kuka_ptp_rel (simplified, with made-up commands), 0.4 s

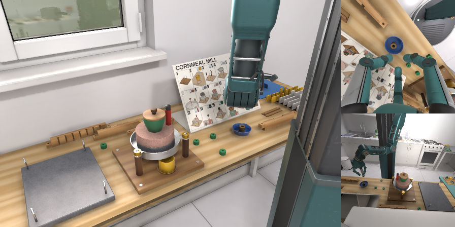R joints 93 14 90 -22 -70 -145, 22 -436 128, 0 0 -100, 58 81 0, 29, tips 0 -23 153, 20 11 152, -20 12 152. Torso joints 819. Base. Camera 140 552 633, 16 -85 -50, -98 -18 -2

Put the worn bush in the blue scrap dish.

PTP_REL {A1 0.01, A2 -0.05, A3 0.96, A4 0.12, A5 -0.83, A6 -0.36}
GRIP(29.3)
